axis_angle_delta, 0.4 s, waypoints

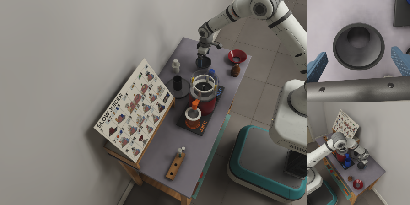R 623 -181 105, 0 0 -100, 4 100 0, 110. Camera 349 774 1177, 33 -43 -84, -89 -45 -12

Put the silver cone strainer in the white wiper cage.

position: 0.0 0.0 -2.4; rotation: 0.80 0.52 -0.30 0.2
